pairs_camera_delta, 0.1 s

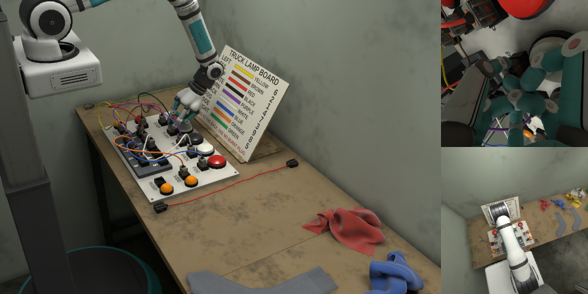R -173 -87 1697, -57 77 28, 51 60 -62, 15, tips 0 -21 151, 25 -10 108, -4 -6 133, -7 17 144, 20 6 93. Base. Camera 894, 1 -84 -54

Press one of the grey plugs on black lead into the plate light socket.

position x=+0 y=+8 z=+2 rotation rx=+3.4 ry=-1.1 rz=+1.7 grip=-15 thumb thumb_x=+0 thumb_y=+19 thumb_z=-9 index index_x=+0 index_y=+0 index_z=+1 middle middle_x=+0 middle_y=+0 middle_z=-1 ring ring_x=+6 ring_y=-20 ring_z=-12 little little_x=-1 little_y=+0 little_z=+1 | base forward=+0 left=+0 turn_left=+0.0
